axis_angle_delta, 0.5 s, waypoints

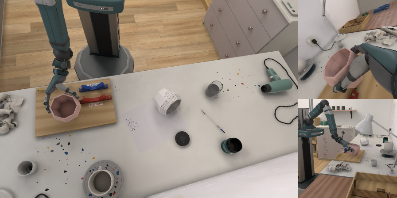R 687 -8 103, 70 55 -47, 53 -83 -17, 96, tips 14 -21 118, 22 114 118, 2 112 122. Base. Camera 959 308 891, -40 9 -91, -5 99 12

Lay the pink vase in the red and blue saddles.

position: -2.3 1.9 5.5; rotation: -0.04 0.98 0.17 17.0; thumb: 0.2 2.1 0.6; index: -0.1 -1.2 0.4; middle: 0.2 -1.1 0.2
